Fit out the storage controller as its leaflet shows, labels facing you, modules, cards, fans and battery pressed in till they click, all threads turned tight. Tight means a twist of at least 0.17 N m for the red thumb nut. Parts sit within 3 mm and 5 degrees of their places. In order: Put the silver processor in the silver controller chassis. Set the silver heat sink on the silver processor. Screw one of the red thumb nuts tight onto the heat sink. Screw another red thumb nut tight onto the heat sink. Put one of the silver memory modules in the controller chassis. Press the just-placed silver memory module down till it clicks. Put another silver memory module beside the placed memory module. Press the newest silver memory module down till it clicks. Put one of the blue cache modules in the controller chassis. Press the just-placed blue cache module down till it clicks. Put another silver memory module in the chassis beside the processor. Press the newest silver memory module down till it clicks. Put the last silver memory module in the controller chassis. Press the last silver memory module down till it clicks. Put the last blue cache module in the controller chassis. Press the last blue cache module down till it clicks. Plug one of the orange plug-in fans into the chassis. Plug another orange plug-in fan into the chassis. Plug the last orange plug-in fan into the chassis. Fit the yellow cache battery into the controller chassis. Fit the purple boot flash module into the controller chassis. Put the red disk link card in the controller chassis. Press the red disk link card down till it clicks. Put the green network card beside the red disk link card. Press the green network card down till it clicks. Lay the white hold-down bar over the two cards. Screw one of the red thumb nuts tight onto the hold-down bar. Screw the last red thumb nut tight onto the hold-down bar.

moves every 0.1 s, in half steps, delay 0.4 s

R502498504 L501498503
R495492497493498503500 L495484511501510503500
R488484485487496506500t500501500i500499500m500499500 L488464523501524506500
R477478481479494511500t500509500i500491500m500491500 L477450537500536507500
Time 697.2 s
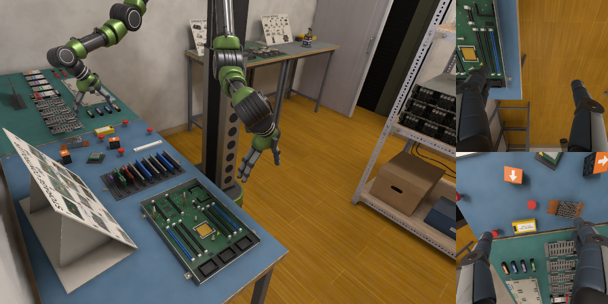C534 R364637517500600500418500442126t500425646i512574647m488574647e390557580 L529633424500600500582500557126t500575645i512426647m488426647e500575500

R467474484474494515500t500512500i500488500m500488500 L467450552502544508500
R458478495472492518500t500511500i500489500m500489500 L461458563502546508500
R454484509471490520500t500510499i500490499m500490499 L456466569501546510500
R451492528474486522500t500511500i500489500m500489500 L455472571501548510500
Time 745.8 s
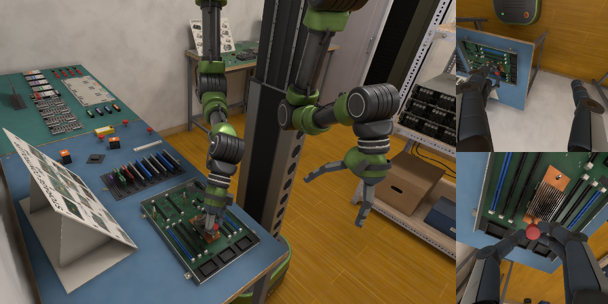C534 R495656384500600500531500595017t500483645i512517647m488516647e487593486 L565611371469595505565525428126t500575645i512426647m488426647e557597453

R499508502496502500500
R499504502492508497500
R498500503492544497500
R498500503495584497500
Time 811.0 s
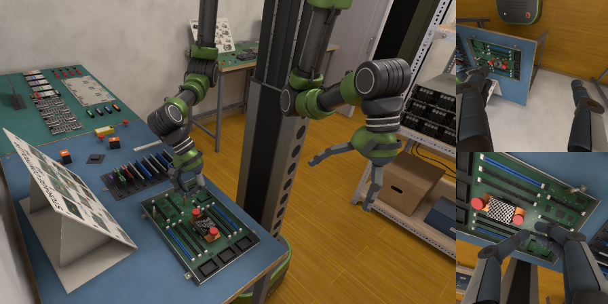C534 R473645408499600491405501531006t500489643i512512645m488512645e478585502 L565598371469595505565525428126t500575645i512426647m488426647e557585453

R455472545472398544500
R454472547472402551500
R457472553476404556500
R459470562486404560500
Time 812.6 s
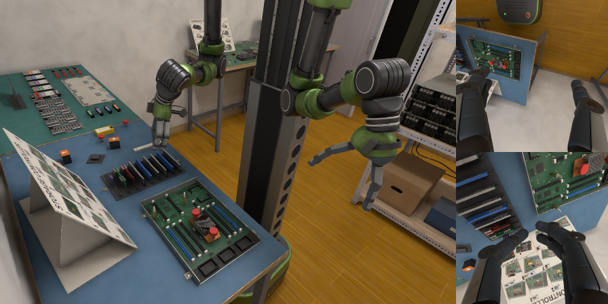C534 R444626443488593466553477419012t500485645i512514647m488514647e485585528 L565598371469595505565525428126t500575645i512426647m488426647e557585453

R457468558529392499500
R457470553524396496500
R461472547518406495500
R466476540511416493500
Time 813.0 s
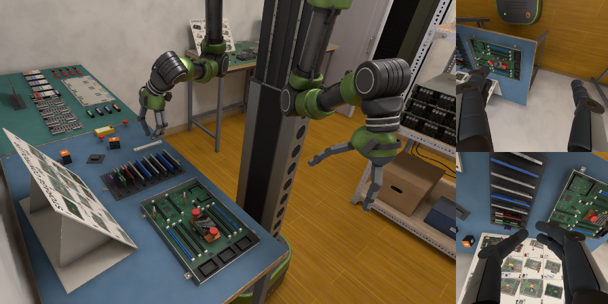C534 R438621453495599485591499459012t500485645i512514647m488514647e488585532 L565598371469595505565525428126t500575645i512426647m488426647e557585453

R474482531508438495500
R484490518504462498500
hold
hold
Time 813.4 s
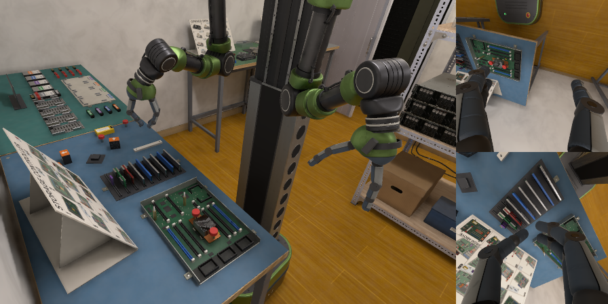C534 R431617461502600498599498516012t500485645i512514647m488514647e493584534 L565598371469595505565525428126t500575645i512426647m488426647e557585453

hold
hold
B499499501
B492495507
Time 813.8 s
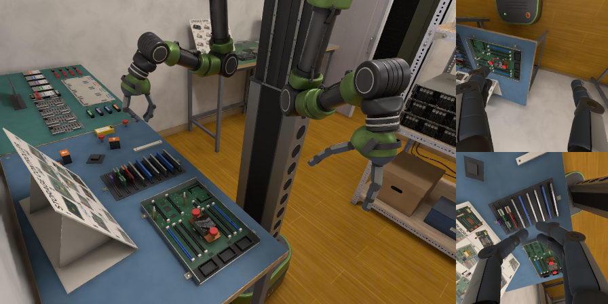C534 R428615465504600502591495542012t500485645i512514647m488514647e495584533 L565598371469595505565525428126t500575645i512426647m488426647e557585453

B480489518
B467482530
B457475540
B451471545
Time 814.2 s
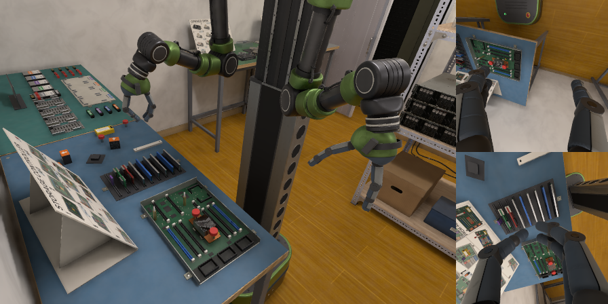C534 R428615465504600503590495543012t500485645i512514647m488514647e495584533 L565598371469595505565525428126t500575645i512426647m488426647e557585453

B450471547
B452472544
B459476539
B468481531
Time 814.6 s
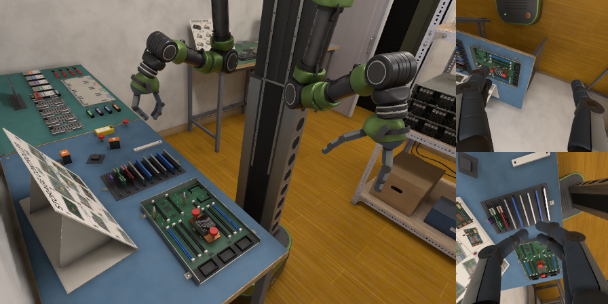C534 R436614471504600503586495551012t500485645i512514647m488514647e496584545 L582598392469595503572526435126t500575645i512426647m488426647e564585470

B480489520
hold
hold
hold
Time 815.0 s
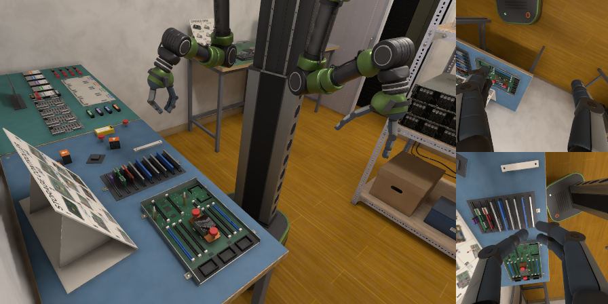C534 R445614483503600503579496562012t500485645i512514647m488514647e495584562 L600597423468595498579525445126t500575645i512426647m488426647e572585497

hold
hold
hold
hold
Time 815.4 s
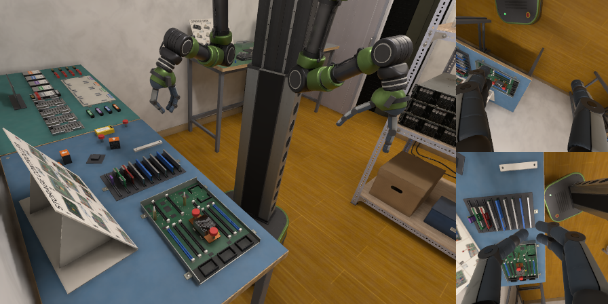C534 R446614483504600503577495563012t500485645i512514647m488514647e494584565 L602598426469595497581525447126t500575645i512426647m488426647e574585504

hold
hold
hold
hold
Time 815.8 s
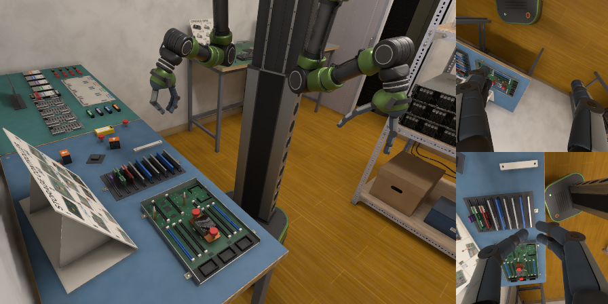C534 R446614483504600503577495563012t500485645i512514647m488514647e494584566 L602598426469595498581525447126t500575645i512426647m488426647e574585503

R501508503e500508500 L501508503e500508500
R501520503e500520500 L500518504e500520500
R501536503e500536500 L500534504e500536500
R501550503e502546501 L501550503e499546502
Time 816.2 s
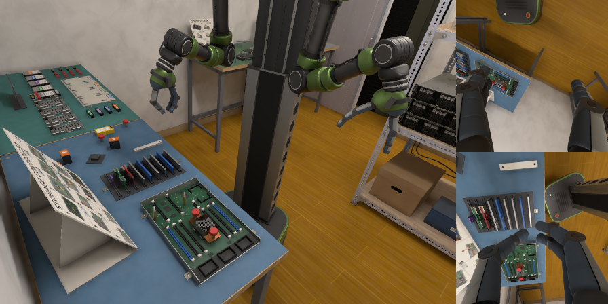C534 R446615483504600503577495563012t500485645i512514647m488514647e494584566 L602598426469595498581525447126t500575645i512426647m488426647e574585504

R500564500e502552504 L502564501e496552507
R500564500e502554504 L500564500e497554505
R501560503e502554501 L500560500e498554503
R501554503e500554500 L500554500e500554500
